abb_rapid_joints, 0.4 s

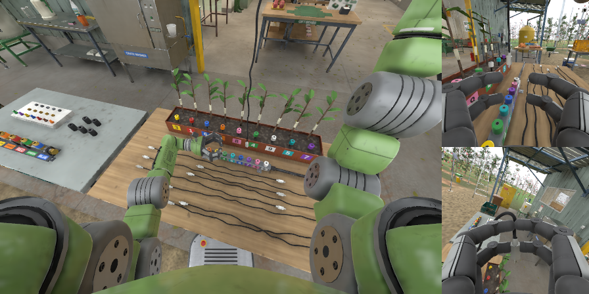R joints 22 68 68 21 126 -109 76, 548 -116 1630, 37 93 0, 84 -33 44, 0, tips 17 -7 131, 18 6 131, -18 11 128, -18 -12 127. L joints 6 -2 71 3 130 -124 25, 504 -10 961, -8 -100 0, -100 8 0, 34, tips 18 25 130, 18 -25 131, -18 -25 131, -18 25 131. Torso joints 697. Base. Head 0 55. Camera 107 -1 1533, 57 0 -82, 0 -100 0
T_ROB_R: MoveAbsJ [22.1,67.9,67.7,21.5,125.6,-109.5,76.3], vmax, fine, tool0;
T_ROB_R: g_MoveTo 0.0;
T_ROB_R: Set_thumb [17.2,-7.2,130.5];
T_ROB_R: Set_index [18.4,6.3,130.6];
T_ROB_R: Set_middle [-18.4,10.7,127.5];
T_ROB_R: Set_ring [-18.4,-11.7,127.2];
T_ROB_L: MoveAbsJ [5.6,-1.8,71.3,2.7,130.4,-124.2,25.2], vmax, fine, tool0;
T_ROB_L: g_MoveTo 33.9;
T_ROB_L: Set_thumb [18.4,25.2,130.4];
T_ROB_L: Set_index [18.4,-24.7,130.8];
T_ROB_L: Set_middle [-18.4,-24.7,130.8];
T_ROB_L: Set_ring [-18.4,24.8,130.7];
Set_torso [697.0];
Set_base [0.0,0.0,0.0];
Set_head [0.1,54.9];

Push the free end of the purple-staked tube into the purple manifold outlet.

T_ROB_R: g_MoveTo 0.2;
T_ROB_R: Set_thumb [18.1,16.9,107.7];
T_ROB_R: Set_index [18.4,-29.5,93.0];
T_ROB_R: Set_middle [-18.4,-20.9,99.3];
T_ROB_R: Set_ring [-18.4,21.2,99.3];
T_ROB_L: Set_thumb [18.4,25.3,130.4];
T_ROB_L: Set_index [18.4,-25.0,130.9];
T_ROB_L: Set_middle [-18.4,-25.0,130.9];
T_ROB_L: Set_ring [-18.4,25.0,130.9];
